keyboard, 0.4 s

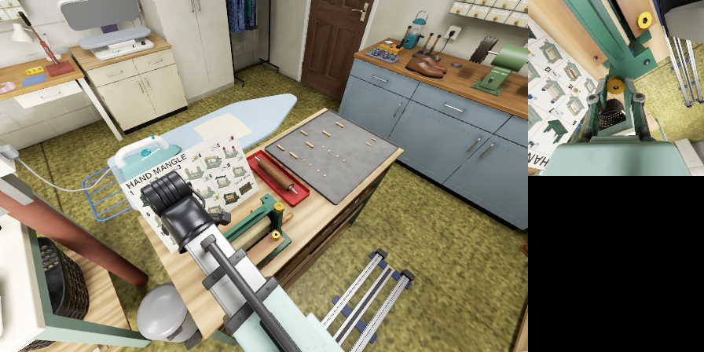R -181 562 236, 0 100 0, 13 0 -99, 28. Base. Head 50 50. Camera 778, 0 77 64, 100 0 0

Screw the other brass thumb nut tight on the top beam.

> e1 z11
